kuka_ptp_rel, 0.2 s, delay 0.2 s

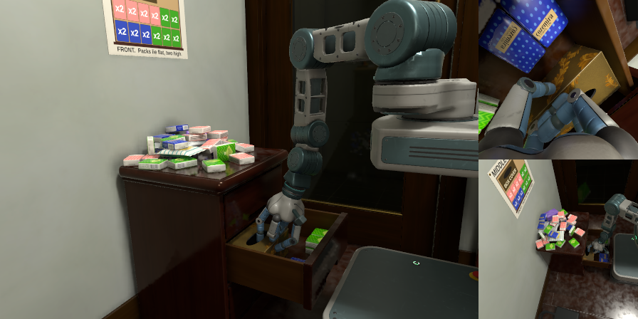R joints -72 105 82 104 -16 -18 -35, 438 59 337, 33 11 -94, 94 -4 33, 37, tips 0 -19 156, -23 0 97, 0 37 164, 15 0 129. Torso joints 354. Base. Camera 45 853 793, 52 -83 -23, -85 -52 -4

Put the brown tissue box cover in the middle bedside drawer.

GRIP(35.5)
SET_thumb({thumb_x 0.0, thumb_y -15.4, thumb_z 3.1})
SET_middle({middle_x 0.0, middle_y 20.8, middle_z 2.5})
